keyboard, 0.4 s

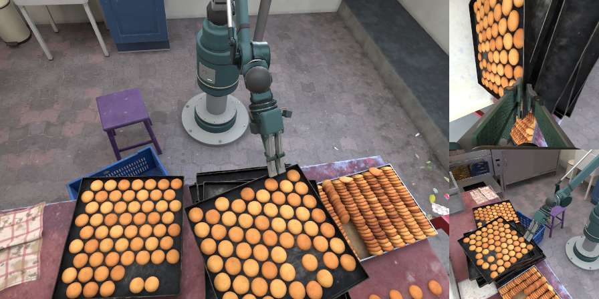R 233 784 403, 29 72 -64, -29 70 66, 10. Camera 991, 6 86 51, 100 -7 0

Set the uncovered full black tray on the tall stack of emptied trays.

> z20
